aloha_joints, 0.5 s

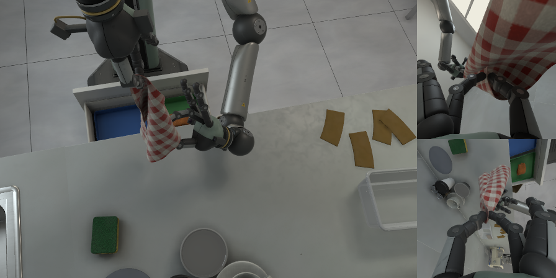R joints 144 -2 -121 63 -70 56 -12, 596 31 1258, 20 18 -96, -97 21 -16, 0, tips 0 -8 146, 23 77 145, 0 8 148, -23 87 142. L joints 46 25 -64 57 55 82 69, 610 81 1061, -10 -79 61, 70 -49 -52, 2, tips 0 11 145, 23 -99 132, 0 -8 147, -23 -103 129. Torso joints 686. Base. Camera 927 49 1786, -34 14 -93, 21 98 7
[0.810, 0.442, -1.121, 0.990, 0.954, 1.424, 1.213, 0.01, 0.000, 0.011, 0.145, 0.023, -0.099, 0.132, 0.000, -0.008, 0.147, -0.023, -0.103, 0.129, 2.505, -0.029, -2.114, 1.093, -1.229, 0.974, -0.202, 0.00, 0.000, -0.008, 0.146, 0.023, 0.077, 0.145, 0.000, 0.008, 0.148, -0.023, 0.087, 0.142, 0.686, 0.000, 0.000, 0.000]

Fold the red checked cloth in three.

[0.810, 0.441, -1.120, 0.989, 0.954, 1.424, 1.212, 0.00, 0.000, 0.000, 0.142, 0.023, -0.101, 0.130, 0.000, 0.006, 0.142, -0.023, -0.101, 0.131, 2.505, -0.029, -2.113, 1.093, -1.229, 0.974, -0.202, 0.00, 0.000, 0.008, 0.138, 0.023, 0.078, 0.145, 0.000, -0.015, 0.136, -0.023, 0.090, 0.139, 0.686, 0.000, 0.000, 0.000]
